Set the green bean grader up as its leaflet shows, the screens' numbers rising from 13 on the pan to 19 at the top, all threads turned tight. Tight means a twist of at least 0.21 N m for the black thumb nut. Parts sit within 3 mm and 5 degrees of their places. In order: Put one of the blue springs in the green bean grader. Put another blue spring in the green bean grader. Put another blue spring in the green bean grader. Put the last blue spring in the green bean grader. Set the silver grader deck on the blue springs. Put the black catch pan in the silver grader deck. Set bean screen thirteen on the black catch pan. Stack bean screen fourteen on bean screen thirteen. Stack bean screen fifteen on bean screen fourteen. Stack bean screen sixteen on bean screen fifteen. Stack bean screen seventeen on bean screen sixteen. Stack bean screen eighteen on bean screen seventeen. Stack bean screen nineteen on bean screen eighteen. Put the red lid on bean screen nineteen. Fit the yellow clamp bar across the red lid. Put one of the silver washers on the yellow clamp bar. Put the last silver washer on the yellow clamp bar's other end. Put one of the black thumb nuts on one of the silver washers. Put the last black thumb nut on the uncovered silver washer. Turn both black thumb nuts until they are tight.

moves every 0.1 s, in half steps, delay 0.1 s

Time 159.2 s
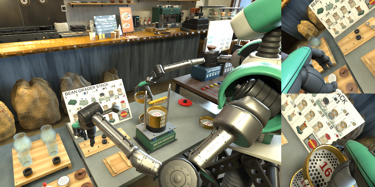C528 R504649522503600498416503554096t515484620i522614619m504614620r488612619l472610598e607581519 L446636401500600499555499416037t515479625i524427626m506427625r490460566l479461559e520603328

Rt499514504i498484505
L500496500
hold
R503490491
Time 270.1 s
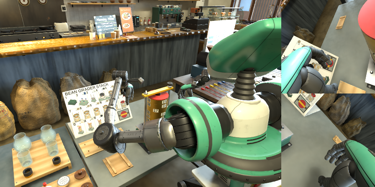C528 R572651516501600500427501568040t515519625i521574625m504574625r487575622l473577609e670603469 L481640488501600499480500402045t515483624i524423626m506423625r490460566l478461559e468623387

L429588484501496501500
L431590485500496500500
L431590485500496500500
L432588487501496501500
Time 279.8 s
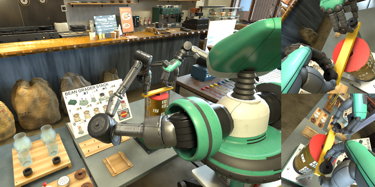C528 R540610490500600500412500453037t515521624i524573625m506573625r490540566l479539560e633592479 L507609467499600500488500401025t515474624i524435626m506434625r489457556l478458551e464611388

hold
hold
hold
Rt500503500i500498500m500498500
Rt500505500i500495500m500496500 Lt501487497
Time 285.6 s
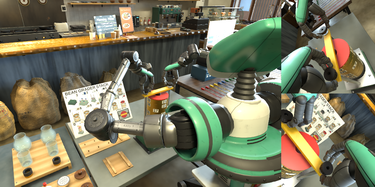C528 R540610490501600500414501550032t513523624i524570625m506569625r490540564l478540557e644582478 L507611467498600500436498423032t517477625i524431625m506429625r490460564l478461558e462605385

R500500503499382501500i500499500m500499500r500500502 L500500500503384497500m500503501
R499500501499390501500t502507499i499498500m500497499r500501500l501500500 L501498501504390499500m500504501
R497500500499428504500t501510497i499496499m500497498r500500497l501500497e456512505 L501498501503430500500t500496499m500500499
R499500499499470501500t500511497m500496498r500500497 L501498501500472500500t501491498i500502499m500501499r500500498l500500498
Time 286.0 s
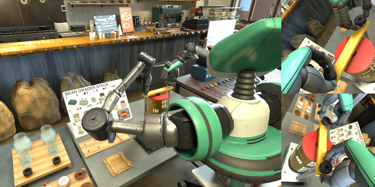C528 R540609490501600501404501471028t516525624i524568625m506568625r490540565l479539559e638590479 L507611467499600501512501401028t514476625i524433625m506432626r490460566l479461560e461602385

Rt500511498i500496499m500496499r500500497 Lt501488497i499503499m500502498r500500497
Rr500500497l500500498 Lt502488497i499503499l501500497
R497500500500506500500l500500498 L500498500499508501500t502487497i499505499m500504499r500500497
R499500499500540500500r500500497l500501498 L500500500499542501500r500500497l501500498
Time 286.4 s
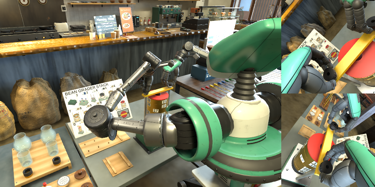C528 R540610490500600500409500459025t516526624i524567625m506566624r490540561l479540556e636590479 L507611467499600501525501403026t514474624i523434625m506432624r490460563l479461558e462602387

R499500499499578499500l501501498 L500500500497580500500r500500497l500500498
R499500499499598499500r500501497l500501498 L500498500497600500500r500500497l500500498
R499500499500602500500e534460491 L499500501497604500500l500500498
R499500499500602500500 L499500501499602499500t500488497r500499497l500499498
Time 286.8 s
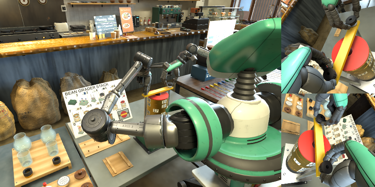C528 R540610490501600500400501504025t515526624i524566625m506566624r490541558l479541553e643587478 L507611467498600500478499402025t515473624i523434625m506433624r490460560l479460555e461604382

R499500499500602500500t503511497r499501499l500501499 L499500501499602499500
R497500500500602500500 L500500503499604499500
R497500500499602499500t503508498i499498499m500497499r500501499 L501500501497604500500t499491498i500503499m500502499l500500499
R497500500500604497500t501503500i500499500m500499500r501500500l500499500e429456495 L501500501499604501500t500497500i500501500m500501500e532492573
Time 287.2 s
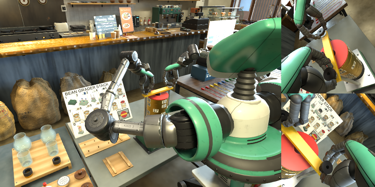C528 R540610490500600500428500569025t514527624i524566625m506566625r490542557l478542552e642579477 L507611467498600500418499442025t516474624i523434625m506433624r490459558l479460553e463607389

R497500500500590497500t500499500i500501500m500501500l500499501 L501500501499590501500t500501500i500499500m500499500r500500501l500500501e525472558
R499498499501516499500t500499500i500502500r500499501 L501500501500516500500i500498500m500498500l500500501
R500500500501436499500t501498500i500503500m500502500 L500500500500436500500t499501499i500498500m500497500e473492445
R503500500500394500500t500498500i500503500m500502500 L501498499500392500500t499501499i500497500m500497500
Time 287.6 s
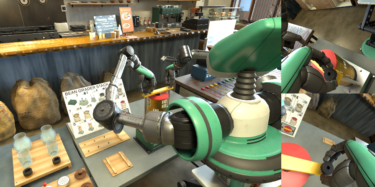C528 R540610490499600499470500595028t513525624i524567625m506568625r491541557l478541552e633573476 L507611467499600501401499489028t517476625i524433625m506433624r491459558l478460553e467604398

R503498500501384501500i500501500 L501498499500384500500t500502500
R501498501501382501500e541546504 L500498500501382499500
R500500503500382503500t500499500i500501500m500501500r500500502l500500502 L500500500503382497500t500501500
R499500501500382503500t501499500r500498503 L500500500504384499500i500499500r500500502l500500502
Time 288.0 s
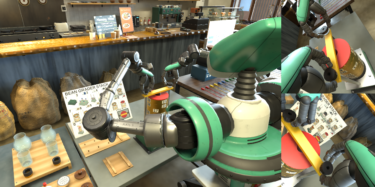C528 R540610490501600500411501546032t514523624i524570625m506570625r490541558l478541552e644582477 L507611467498600500439498421033t516478624i524430625m506430624r491459558l478460553e461602383

R499498501500382503500t501503500i500500501m500498500r500499508l501498507 L501498499503384500500t499496500i500502500m500501501r500501508l501501506
R499500501499382501500t501505500i500497501m500496500e432522506 L501498499501384499500t499495500i500504500m500503501
R499500501499398501500 L500498500501398499500m500504501
R499498499499476501500t500502500i500500499m500501500l500500501 L499498501500476500500i500500499m500501500r499499501
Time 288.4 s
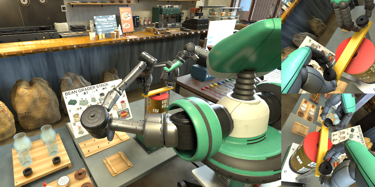C528 R540610490500600501407501464030t515524624i524570625m506568625r490540565l479539559e637589479 L507611467499600500517500402029t515475624i524432625m506431625r491460565l479461558e461599384

R500500497499560499500t501505498i500499499m500500499r500501499l500501499 L500500500497560503500t501493499i500501500m500501499r499499498l500500499
R501500496499606499500t501510497i499498499m500498499r500500497l501500497e573476494 L500500497497606503500t501489497i500502499m500502498r500500497l500500497
R499498496499616499500t502510498i499497500l501500497 L497498497499616501500t500488497i499503500m500503499r500500497
R497498497500618500500t503510498i499496499m500497499r500500497l501500497 L496498501500618500500t500488497i499504499m500505499r500500497l501500497
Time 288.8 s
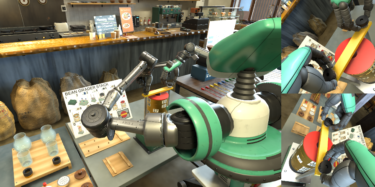C528 R540610490500600500401500484026t513526624i524568625m506567624r490540565l479539558e641588479 L507611467498600499498499400026t516474624i524434625m506432625r490460564l479460558e460600382

R496498496500618500500m500497499r500500497l501500497 L494500503500618500500r500500497
R496498496500618500500t503511498i500496499 L497500503499620499500t498489497r500500497l501499498
R494498497500618500500t503508499i500497500m500498500l500500499e449446495 L497500503499620499500t497492498i500503500m500503499
R494498497500618500500t501503500i500499500m500499500r500500501l500500501 L500500503499620499500t499497500i500501500m500501500r500500501l500500501
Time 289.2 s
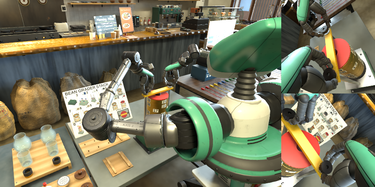C528 R541610490500600499422501562025t512527624i523567625m506566624r491540561l480539555e643579477 L507611466498600500425498434025t518474624i523435625m506433625r490460561l479460555e462603386

R496498499501602499500t501500500i500501500m500501500 L501500504499604499500t499500500i500499500m500499500e533486577
R494498500501524499500t502499500i500502500m500501500 L501500504499528499500t500501500i500498500m500498500e503478514
R497498500501440499500t503498500i500503500m500502500 L500498503500442500500t499501499i500497500m500497500
R501498499500396500500i500501500e569538506 L500498497503396500500i500498500m500497500
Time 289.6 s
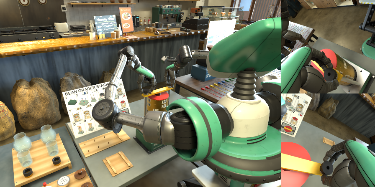C528 R540610490499600500469500595028t510524624i523568625m506567624r491540562l479539556e633572476 L507611467499600500401499487028t519476625i523433625m506433625r490460562l479460556e466602397

R503498500501386501500 L503496497503384500500t500501500
R503498503501384501500 L501498499503384497500
R501500504500382503500t500501499e514546505 L499498501503384497500t498501500i500498500m500499500r500500502l500500502
R499500504500382503500 L500500500503384497500e497488486
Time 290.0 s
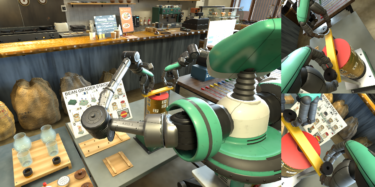C528 R540610489501600500411501546030t513523624i523569625m506569624r491540562l479539556e644581477 L507611467498600500439499421032t518477624i523431625m506430625r490460562l479460556e460600382

R497500503500384503500t502500501i500499501m500499501r499500504l500500504 L503498500501384499500t497497500i500502500m500502500r500500504l500501504
R499502501499382501500t502502500i500501500m500501500 L503500500501384499500t498498500i500500501m500501500
R499500501497398503500t502506500i500499500m500498500r500501502l500500502e426514504 L499498501503398500500t499494499i500502500m500502500r500499500l500500501
R500500500499476501500t501512498i500495499m500495499r500500497l500500497 L499500501501474501500t500497500i500502500m500503500r500499500
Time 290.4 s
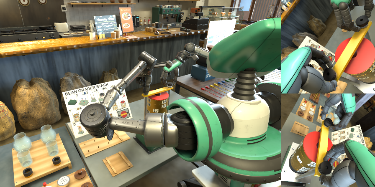C528 R540610490500600501407501464030t515523624i523569625m506569625r490540565l479539559e637589479 L507611467499600500517500401030t515476624i523431625m506431625r490460566l479461559e460598384

R500498497499560499500t500512498m500495499r500500497l501500497 L501500499497560503500t500496500m500501500
R501498496500606497500i500495499m500496499r500500497 L500500497496608501500t501491498i500503499m500502499r500500498l500500498
R499498496500616500500t503511498i499494499r500500497l501501498e564462489 L497498497497618500500t500488497i500504499m500503499r500500497l501500497
R496498496500614500500t505510498m500497499l500500498 L494500500500616500500t499490497
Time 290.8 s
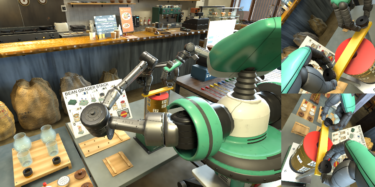C528 R540610490501600500401501484024t513527624i524568625m506565624r490540562l479539556e641587479 L507611467498600500497500400026t516474624i523433625m506432625r490459565l478461559e460598381

R496498496500612500500r500500497l500500498 L494500503500614500500t498490498i499504500m500505499r500500497l501499498
R496498496500614500500t506510498m500498500r500501497l500500498 L497498503499616499500r500500497l500500498
R494500497500616500500t505508498i499497499m500499500r500500498e453448493 L499500504499618499500t498492498i500502499m500503499e523508570
R494500497499618499500t502503500i500499500m500499500r500500501l501500500 L499500504499618499500t499496499i500500499m500501499r500500501l500501500
